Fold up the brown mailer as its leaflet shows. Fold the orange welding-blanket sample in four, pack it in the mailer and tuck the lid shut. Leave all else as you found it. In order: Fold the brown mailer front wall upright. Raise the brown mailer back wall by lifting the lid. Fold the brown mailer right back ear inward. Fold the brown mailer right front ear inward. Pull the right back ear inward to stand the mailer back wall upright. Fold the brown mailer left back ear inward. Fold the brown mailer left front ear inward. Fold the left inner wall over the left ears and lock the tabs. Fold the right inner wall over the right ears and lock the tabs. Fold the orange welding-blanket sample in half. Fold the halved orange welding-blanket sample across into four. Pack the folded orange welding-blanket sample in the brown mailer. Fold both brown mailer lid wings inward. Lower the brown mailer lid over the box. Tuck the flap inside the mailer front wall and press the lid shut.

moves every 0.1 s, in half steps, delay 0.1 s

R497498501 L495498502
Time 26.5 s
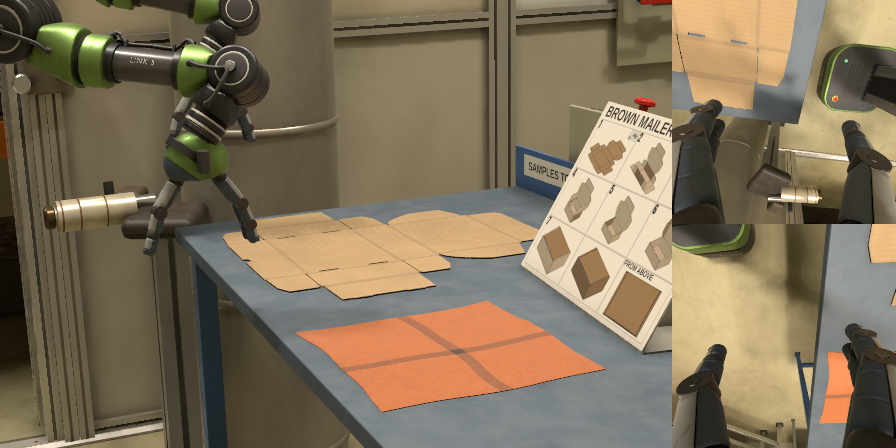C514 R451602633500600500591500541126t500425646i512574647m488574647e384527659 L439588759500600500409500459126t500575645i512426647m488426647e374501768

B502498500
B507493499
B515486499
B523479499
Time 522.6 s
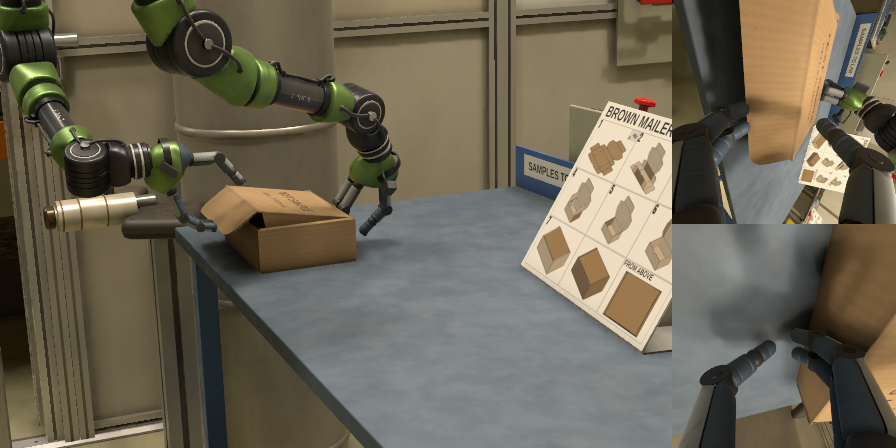C514 R505626737469594516414480453016t500483645i512516647m488515647e445536671 L449607715575561527557421520074t500545646i512454647m488455647e356546760

Ri500503500 L510492503
L510494503i500506500
L510494503m500506500
Rm500504501 L510494503i500506500
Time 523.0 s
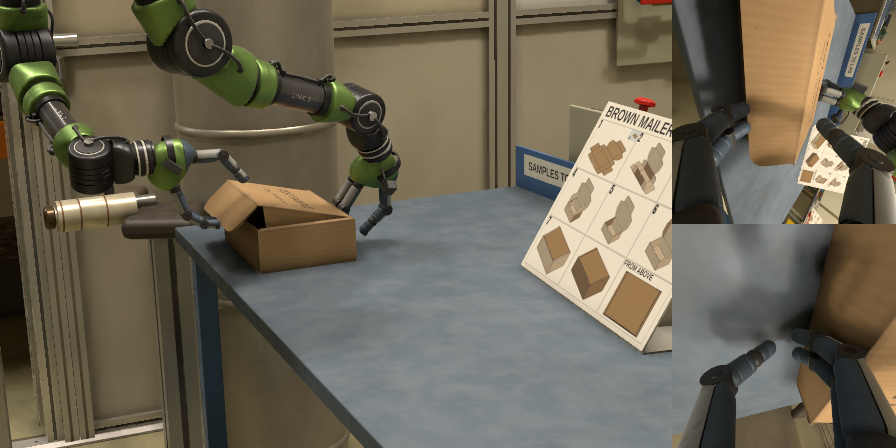C514 R505626737469594516414480453017t500483645i512517646m488516646e445536671 L450606715575561527557421520073t500545646i512455647m488455647e356546759

L512494502
L512494502
L512492502500500500500
L511492504
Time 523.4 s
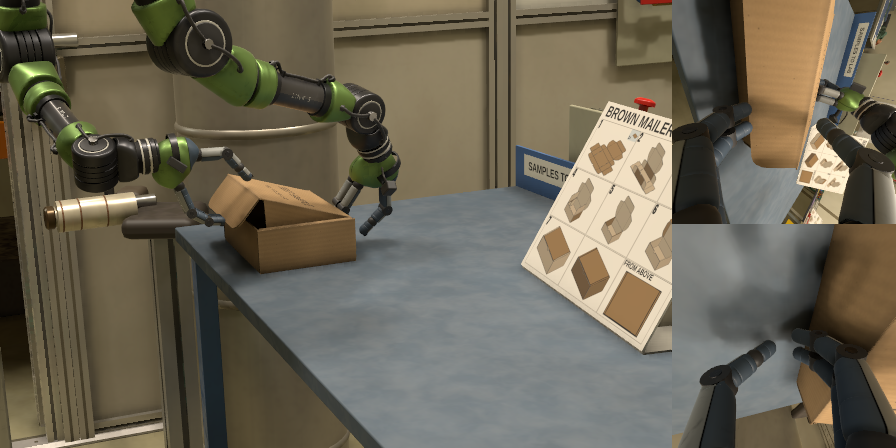C514 R505627737469594516414479453017t500483645i512517646m488517647e445536671 L452606716575561527557421520071t500545646i512457646m488457646e355546759

L511492504
L511494504
Rm500503500 L510494503500500500500m500503500
Li500503500
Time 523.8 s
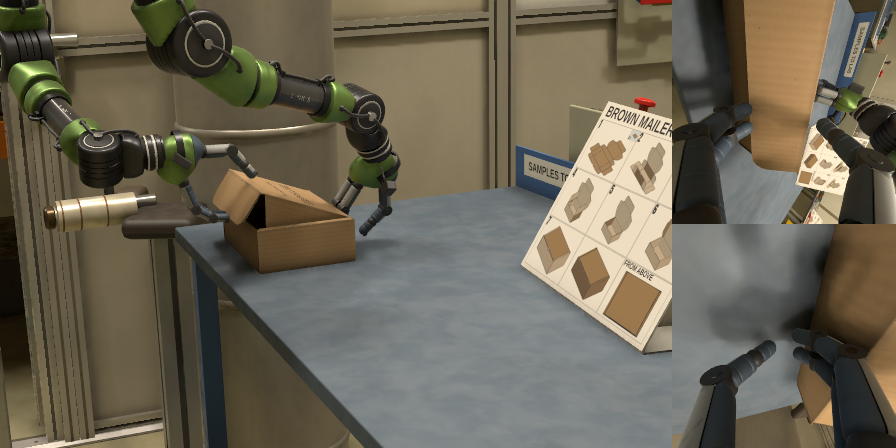C514 R505627737469594516414480454018t500483645i512517647m488517647e445536671 L454605716574561527558421520070t500545646i512458647m488458647e355546759

Lm500502500
Ri500501500
Li500502500
hold
Ri500500501m500502500 Lm500501500
L502498501
L504496500i500501501
Ri500499500 L506496501m500501500
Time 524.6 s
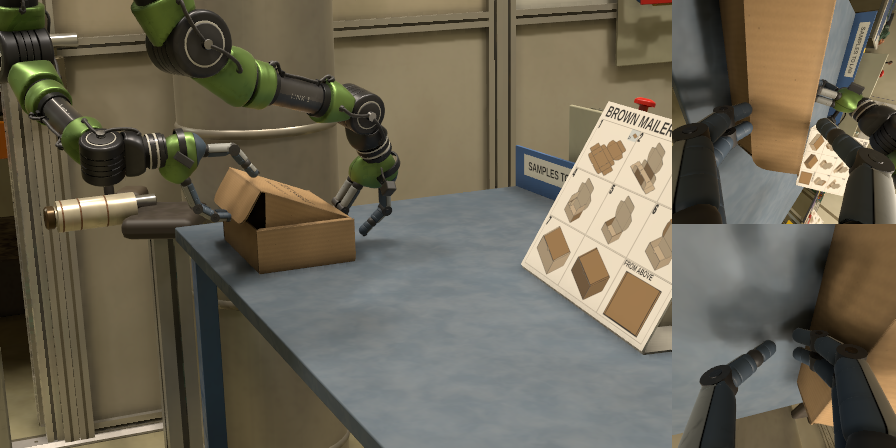C514 R505627737469594516414480454018t500483645i512518647m488517646e445536671 L454604717574562526559421520071t500545646i512457646m488457646e354546759

Ri500499499m500503501 L508494502500500500500
L510494503499500502500
L510496503i500503500
Rm500503501 L511496504499500502500
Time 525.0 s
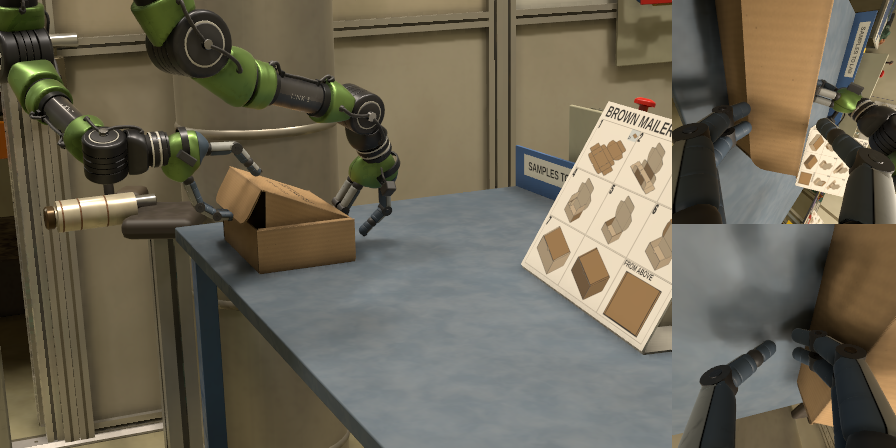C514 R505627737469594516414480454017t500483645i512517647m488516646e445536671 L455604717573563526559422521072t500545646i512456647m488456646e354546758

L512498502499500502500
L512496502498500504500
L512498502498500504500i500503499
L512498502498500504500
